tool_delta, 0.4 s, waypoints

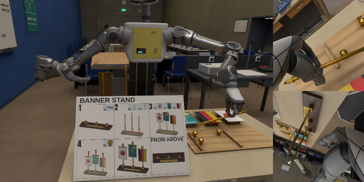R -298 216 1041, 94 -33 -9, 34 93 16, 104, tips 9 -10 133, 25 112 135, 7 113 135, -11 113 131. L 500 416 897, -1 100 -2, -9 2 100, 0, tips 18 -43 122, 19 -61 122, 7 -48 68, -11 -46 61. Base. Camera 509, 1 31 95, 100 -2 0

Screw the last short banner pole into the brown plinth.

R500500500 L541509462529499535500t502477487i505521487m500500500r500500500 B500500500
